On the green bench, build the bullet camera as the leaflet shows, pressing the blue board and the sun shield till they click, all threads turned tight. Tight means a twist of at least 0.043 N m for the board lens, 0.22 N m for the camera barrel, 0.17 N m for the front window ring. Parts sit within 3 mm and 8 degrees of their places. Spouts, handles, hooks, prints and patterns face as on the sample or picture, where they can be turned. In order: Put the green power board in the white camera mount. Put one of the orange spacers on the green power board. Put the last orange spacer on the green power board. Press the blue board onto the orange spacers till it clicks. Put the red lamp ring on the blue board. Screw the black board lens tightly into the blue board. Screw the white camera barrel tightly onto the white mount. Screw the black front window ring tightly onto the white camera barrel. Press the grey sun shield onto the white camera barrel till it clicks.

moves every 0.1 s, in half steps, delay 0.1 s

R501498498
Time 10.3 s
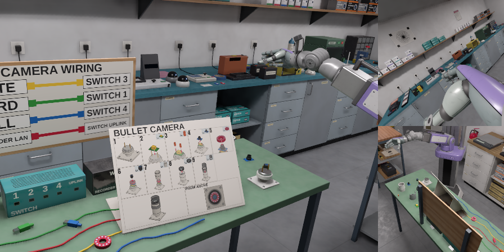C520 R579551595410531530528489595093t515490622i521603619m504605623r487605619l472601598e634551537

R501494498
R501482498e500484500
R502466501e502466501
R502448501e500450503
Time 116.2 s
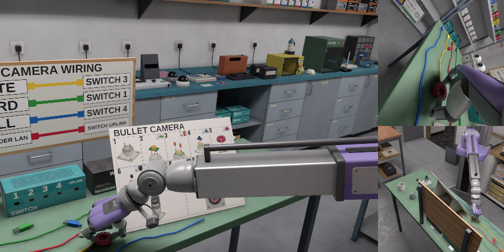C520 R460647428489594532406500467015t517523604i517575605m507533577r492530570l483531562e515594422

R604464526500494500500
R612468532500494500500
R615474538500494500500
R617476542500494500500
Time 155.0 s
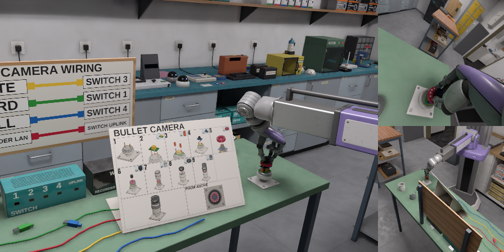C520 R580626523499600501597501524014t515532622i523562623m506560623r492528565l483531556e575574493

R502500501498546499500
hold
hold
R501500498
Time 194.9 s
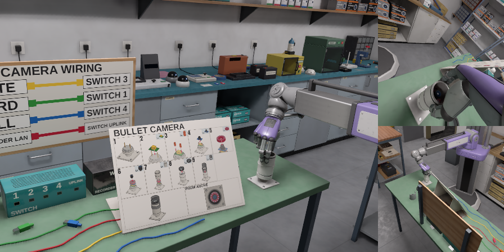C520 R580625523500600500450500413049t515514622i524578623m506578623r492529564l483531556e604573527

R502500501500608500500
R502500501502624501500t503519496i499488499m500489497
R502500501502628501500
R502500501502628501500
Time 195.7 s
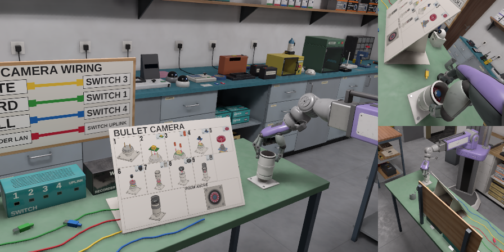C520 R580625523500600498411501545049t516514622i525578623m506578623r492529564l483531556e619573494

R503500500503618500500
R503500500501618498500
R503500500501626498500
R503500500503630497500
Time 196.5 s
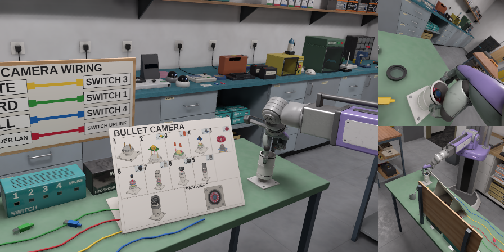C520 R581625523499600500550501586049t516514622i525578623m506577623r492529564l483531556e589573481

R501500498498630499500
R501498498498614499500
R501498498497590497500
R501498498497554497500
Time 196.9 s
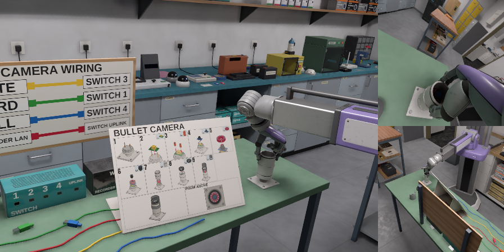C520 R581625523499600501598501522049t515513622i524577623m506577623r492529564l483531556e574573496

hold
R501498498498506499500
Rt503520496i498490499m499491498
hold
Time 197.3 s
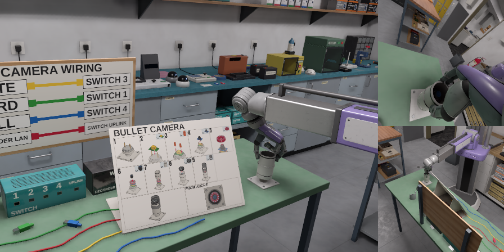C520 R581625523500600500600500498049t515513622i524577623m506577623r492529564l483531556e571573502

hold
R503498500
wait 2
R503500500t501513498i500493499m500494499r500500499
R503500500500498500500t500503500i500498500m500499500r500500499
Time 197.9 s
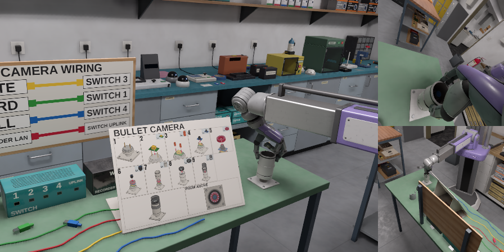C520 R581625523500600500600500498049t516513622i524577623m505577623r492529564l483531556e571573502

Rt500499500i500501500m500501500r499500500
R503500500500494500500r499500500
R500500500500492500500t500499500i500501500m500501500r500500499
R500500500500486500500i500501500m500501500r500500499
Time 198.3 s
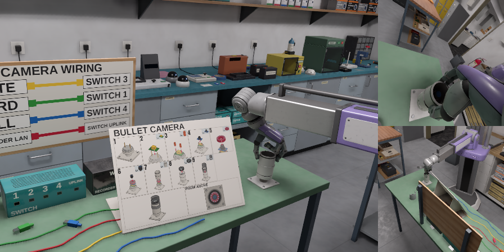C520 R581625523500600500600500501052t516511623i524579623m505578623r492529564l483531556e571573502

R502498501500472500500t500497500i500504500m500504500
R503498500500452500500t499495500i500509500m500508500r500500503l500500506
R503498500500422500500t499497499i500507500m501507500l500500505
R503498500500398500500t499500499i500503500r499501509l499500509
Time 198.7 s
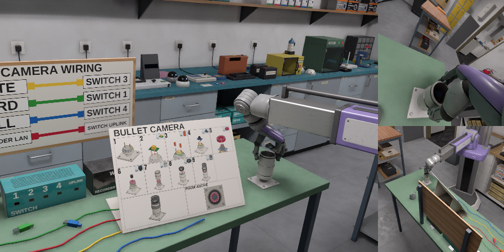C520 R581625523500600500597500523063t516507623i524586623m505584623r492529567l483531559e572573497

R502498501502382501500r499501506l500500504
R500498500502376501500i500499500l500501507
R500498500502376501500t500501500r500501503l500501506
R500498500502374501500r500501503
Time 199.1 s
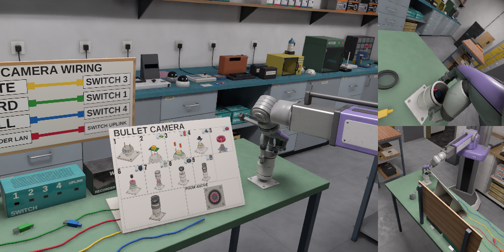C520 R581625523500600499554501584063t515508622i524586623m506587623r491530574l482531566e585573483

R500498500502376501500r500501502
R502498501500376503500r500501501l500501502
R502496501500378503500
R502496501502380504500
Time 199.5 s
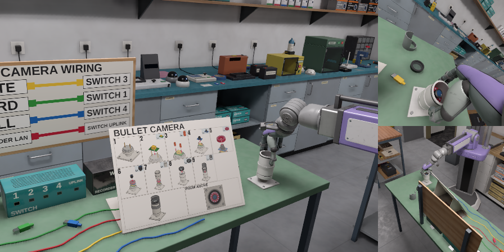C520 R580626523502600499475502597063t515509622i524586623m506587623r492531578l482532570e604573478

R500496500502384504500
R500496500499382504500
R500496500497380503500
R499496502497378503500
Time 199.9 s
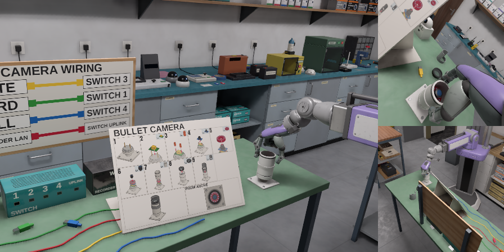C520 R580625523502600500414501551063t515509622i524586623m506587623r492531578l482532570e618573489

R500496500499378504500
R500496500497374503500
R501496498499376502500
R500498500497376500500
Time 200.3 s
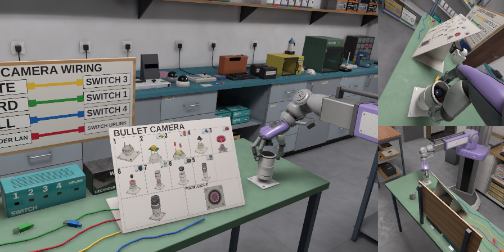C520 R580625523500600501404501473063t515509622i524586623m506587623r492531578l482532570e618573509

R501498498497376500500
R501498498496376499500
R501496498496394499500
R500496500497418497500
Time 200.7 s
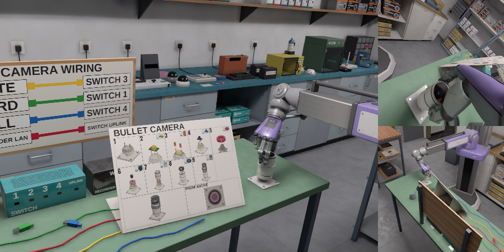C520 R580625523499600501453501412063t515509622i524586623m506587623r492531578l482532570e605573525

R501496498498452499500
hold
hold
hold
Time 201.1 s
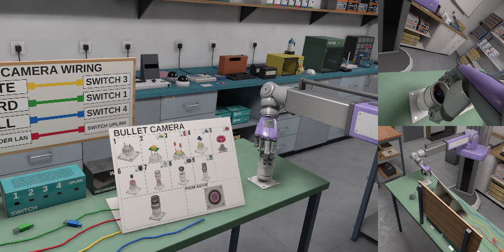C520 R580625523500600500480500402063t515509622i524586623m506587623r492531578l482532570e596573529

R500498500500500500500m500499500
Rt500504500i500497500m500495500
Ri500496500
Rt500504500m500495500
Ri500497500m500495500
Rt500499500i500497500m500495500
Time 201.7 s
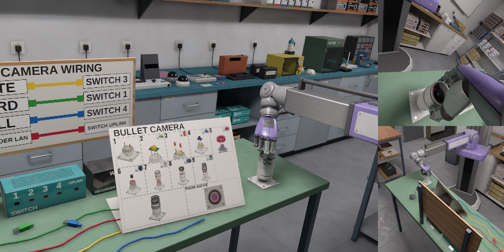C520 R580625523500600500480500402055t515512622i524583623m506582623r492531578l482532570e595573529

Rt500497500i500497500m500498500
Ri500497500m500500499
Ri500497500
Ri500496500m500501500
Rt500503500i500499500m500499500
Rt500510499i499496499m500495499r500499497l501500498
Rt501517498i499493499m500491498r500499496l502499496
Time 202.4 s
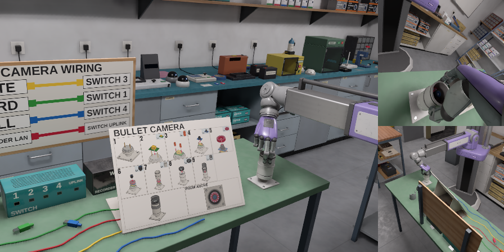C520 R580625523500600500480500402054t515510622i524579623m506580623r492531578l482532570e595573529

Rt501517497i499491499m500491498r500499496
Rt501518497i499489499m500489498r500499496l502499496
R501498498500516500500r500499496l501499496
R501498498500538500500r500499496l501499496
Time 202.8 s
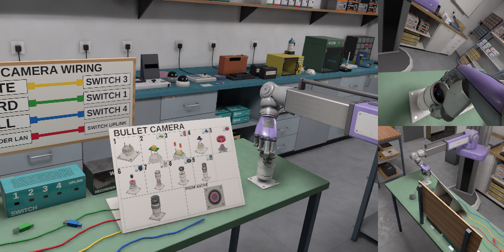C520 R580625523500600500480500402049t515514622i524578623m506579622r492530574l483531566e595573529

R503500500500570500500r500499496l501500496
R502500501500600500500r500499496l501500497
R502500501500620500500r500499496l501500497
R502500501500626500500m499489498r500499496l500500498
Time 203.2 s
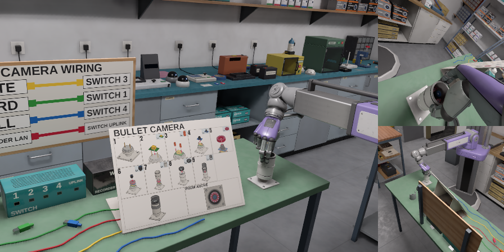C520 R580625523501600500444501417049t515514622i524578623m507578622r492529569l484530560e605573526

R502500501502626501500
R502500501502628501500r500500497l500501499
R503500503502626501500
R503500503502624501500
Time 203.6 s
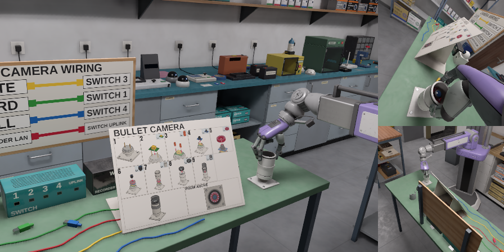C520 R580625523501600499401501487049t515514622i524578623m506578623r492528566l483530558e618573508

R504500501503624500500r500501497
R504502501503622500500
R503502500503618500500
R503500500503618500500
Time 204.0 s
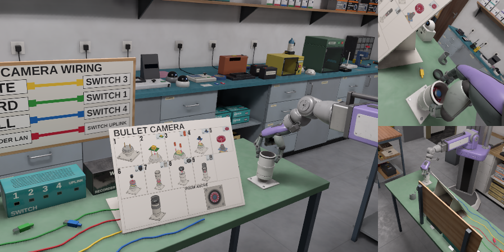C520 R580625523500600499423501563049t516514622i524578623m506578623r492529564l483531557e618573488

R503500500501620498500
R504502501503622497500
R504502501503626497500
R503500500503626497500
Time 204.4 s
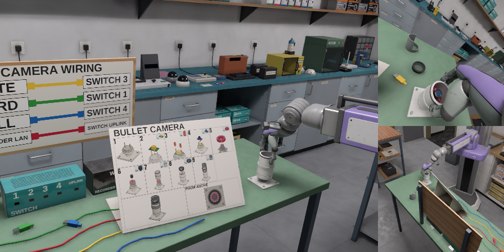C520 R580625523499600499490501600049t516514622i524578623m506578623r492529564l483531557e604573478

R503500500500626497500
R503502500500626497500
R503502500500628497500
R504502498500626497500
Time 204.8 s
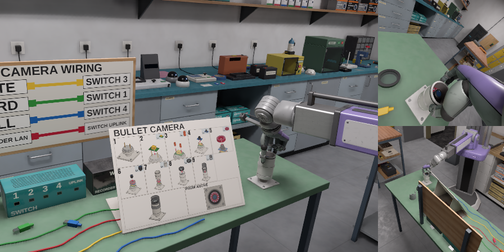C520 R581625523499600500567501574049t516514622i524578623m506578623r492529564l483531557e584573483

R503502500497612497500
R503500500497590497500t499518496l501500500
R503500500497558497500
hold
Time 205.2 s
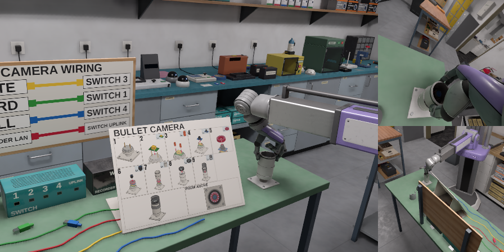C520 R581625523499600501600501510049t515514622i524577623m506578623r492529564l483531557e572573499

R501500498498508499500
hold
hold
hold
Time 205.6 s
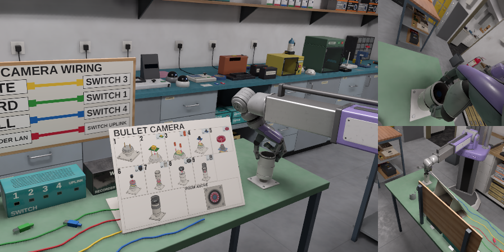C520 R581625523500600500600500498048t514514622i524577623m506578623r493529564l483531556e571573502

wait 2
R504500498500498500500t501509499i499495500m500495499r500500499
Rt499500500i500501500m500501500r501500500
R503500500500496500500t500499500r499500500
R501502498500494500500i500501500m500501500r499500500
R501502498500492500500t500500499i500501500m500501500
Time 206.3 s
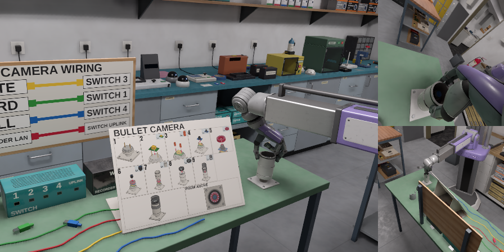C520 R581625523500600500600500499051t514512623i524578623m506579623r493529564l483531556e571573502

R501500498500486500500t500499500i500501500m500501500
R503500500500472500500t499495500i500505500m500505500l500500501
R503498500500452500500t499494500i500507500m500506500r500500505l500500502
R503498500500424500500t500497500r499501510l500500508
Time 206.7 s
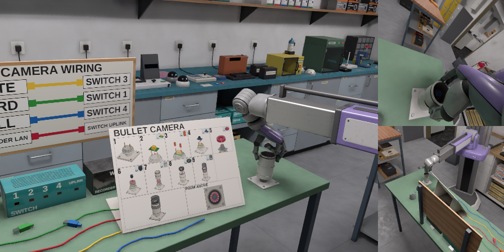C520 R581626523500600500600500509056t515510622i524581623m506581623r492529564l483531556e572574499

R502498501500396500500t501501500l500501510
R502498501500382500500r499502507l499501509
R502498501502376501500r500501503l500500505
R500498500502376501500r500501503l500500504
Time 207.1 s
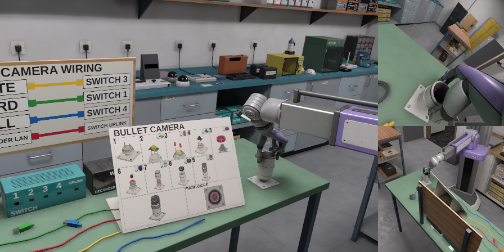C520 R581626523500600499577501564063t515508622i524586623m506586623r491530575l482532566e581574486

R500496500502374501500l500501502
R500496500502376501500l500501502
R500496500502376504500
R500498500502378504500
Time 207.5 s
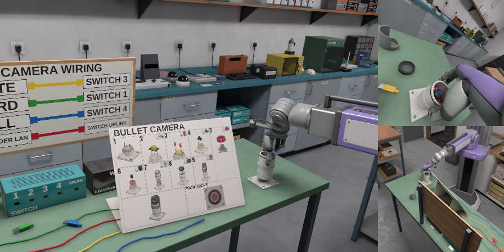C520 R580626523501600498505501600062t515508622i524586623m506586623r491531578l482532569e600573478

R502496501502382504500
R502496501500382503500
R502496501500382503500
R499496502500380503500
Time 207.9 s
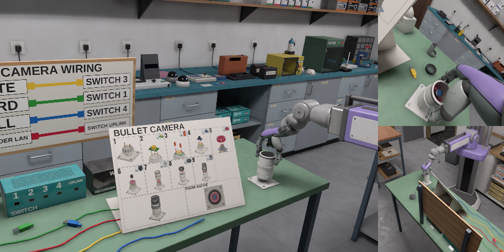C520 R580626523502600500433501574062t515508622i524586623m506586623r491531578l482532570e615573485

R499496502499376504500
R500496500497376503500
R500496500497376503500
R500496500497376500500
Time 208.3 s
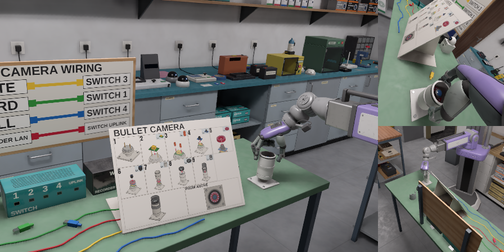C520 R580626523501600501401501513062t515508622i524586623m506586623r491531578l482532570e619573503

R500498500497376500500
R501498498497376500500
R501498498497376500500
R501496498496394499500
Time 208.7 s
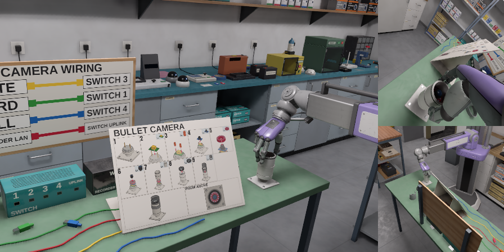C520 R580626523500600501429501430062t515508622i524586623m506586623r491531578l482532570e609574522

R501496498497418497500
R501496498498452499500
R501496498498478499500
hold
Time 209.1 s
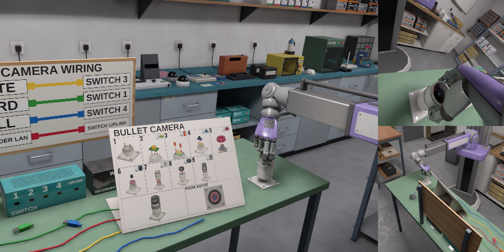C520 R580625523500600500478500402062t515508622i524586623m506586623r491531578l482532570e596574529

hold
hold
Rt500503500i500496500m501497500
Rt500506500i500494500m501495500
Ri500494500m500495500
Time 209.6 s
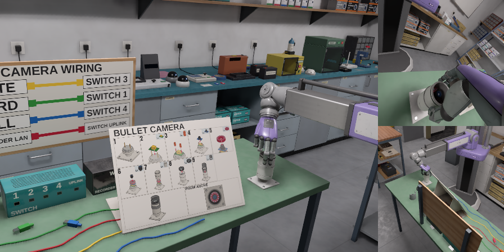C520 R580625523500600500481500402061t515509622i524585623m506585623r491531578l482532570e595574529

Ri500494500m500495500
Rt500498500i500494500m500495500
Ri500499500m500495500
Rt500505499i499498500m500498500r500500499
Rt500513499i499494500m500495499r500499496l501500498
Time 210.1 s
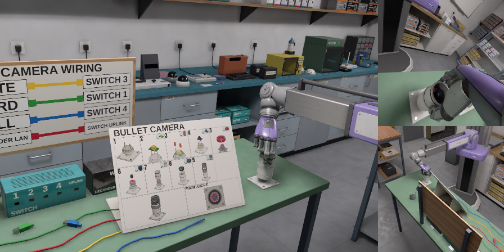C520 R580625522500600500480500402051t515512622i524579623m506578623r491531578l482532570e595574529

Rt501519497i499491499m500492498l501499496
Ri499490499m500491498r500499496
R500500500500506500500t501519496i499488499m499489497r500499496l501499496
R500500500500526500500r500499496l502500496
R500500500500552500500r500499496l501500496
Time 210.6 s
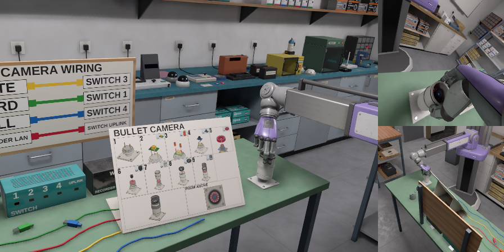C520 R580625523500600500478500402049t515514622i524578623m506578623r492530573l483531564e595574529

R500500500502584501500r500499496l501500496
R502500501502608501500
R502500501502620501500r500499496l500500497
R502500501500622500500
